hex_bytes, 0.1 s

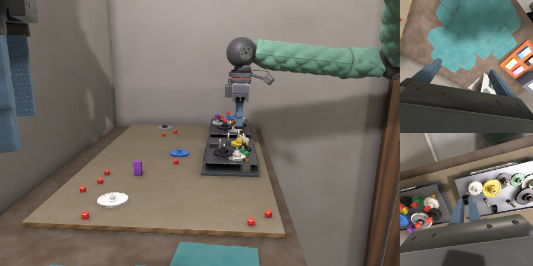R 120 248 1044, 0 100 0, -8 0 -100, 12. L -149 60 275, 0 100 0, 34 0 -94, 110. Base. Camera 1153, 0 26 97, 100 0 0

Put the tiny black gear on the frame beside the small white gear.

7F87FD810800800800FFF800800800800800800000800800800
